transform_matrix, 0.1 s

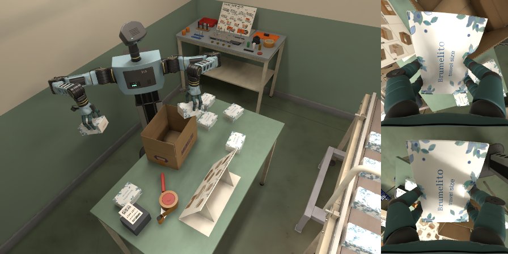R 404 -306 350, 17 13 -98, -95 29 -13, 71, tips 18 -41 131, 19 46 131, -19 46 131, -19 -45 131. L 404 290 356, 17 -11 -98, -95 -28 -13, 67, tips 18 41 131, 19 -42 132, -19 -43 131, -19 44 131. Base. Camera 1533 111 1338, -69 9 -72, 19 98 -6
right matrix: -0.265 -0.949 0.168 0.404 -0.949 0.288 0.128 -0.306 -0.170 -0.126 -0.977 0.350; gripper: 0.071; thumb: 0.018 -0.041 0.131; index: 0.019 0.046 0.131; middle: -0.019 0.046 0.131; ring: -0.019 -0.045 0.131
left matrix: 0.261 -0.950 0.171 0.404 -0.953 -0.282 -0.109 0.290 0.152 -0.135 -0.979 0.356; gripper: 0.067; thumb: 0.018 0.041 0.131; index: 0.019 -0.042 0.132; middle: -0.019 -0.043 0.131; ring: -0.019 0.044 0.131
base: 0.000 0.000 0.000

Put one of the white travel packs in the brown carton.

right matrix: -0.266 -0.951 0.160 0.414 -0.951 0.286 0.119 -0.296 -0.159 -0.121 -0.980 0.349; gripper: 0.056; thumb: 0.018 -0.038 0.131; index: 0.019 0.040 0.131; middle: -0.019 0.041 0.131; ring: -0.019 -0.040 0.131
left matrix: 0.263 -0.951 0.163 0.414 -0.952 -0.284 -0.119 0.300 0.160 -0.124 -0.979 0.350; gripper: 0.052; thumb: 0.018 0.038 0.131; index: 0.019 -0.037 0.131; middle: -0.019 -0.039 0.131; ring: -0.019 0.039 0.131
base: 0.001 0.001 0.001
